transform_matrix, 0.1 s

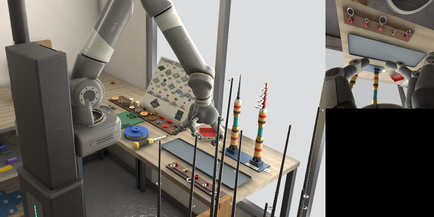R 449 -238 159, 21 3 -98, -12 99 0, 41, tips 0 -39 165, 30 124 157, 0 25 160, -30 124 157. Base. Camera -612 -1038 856, 66 64 -39, 70 -71 1
matrix: -0.969 -0.125 0.212 0.449 -0.121 0.992 0.030 -0.238 -0.214 0.004 -0.977 0.159; gripper: 0.041; thumb: 0.000 -0.039 0.165; index: 0.030 0.124 0.157; middle: 0.000 0.025 0.160; ring: -0.030 0.124 0.157
base: 0.000 0.000 0.000

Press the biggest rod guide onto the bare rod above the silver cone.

matrix: -0.965 -0.143 0.221 0.436 -0.139 0.990 0.033 -0.239 -0.223 0.001 -0.975 0.148; gripper: 0.029; thumb: 0.000 -0.030 0.158; middle: 0.000 0.021 0.160; ring: -0.030 0.125 0.156
